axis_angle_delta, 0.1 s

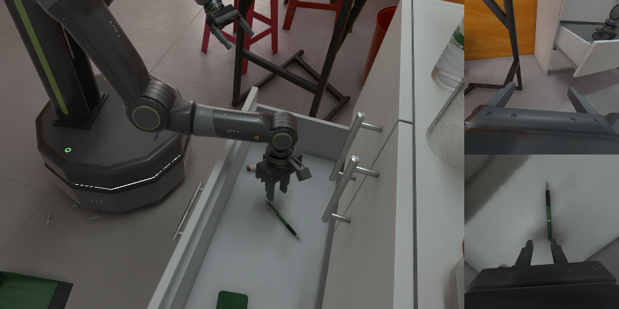R 573 -300 47, 9 -10 -99, -73 -68 0, 35. L 402 250 141, 72 -51 -46, -56 -83 4, 110. Camera 489 -826 800, -5 64 -76, 99 13 5

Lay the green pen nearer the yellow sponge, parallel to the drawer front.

right position: 0.9 -2.4 0.8; rotation: -0.79 -0.59 -0.16 3.1
left position: 0.0 0.0 0.0; rotation: 0.28 -0.96 0.01 0.1
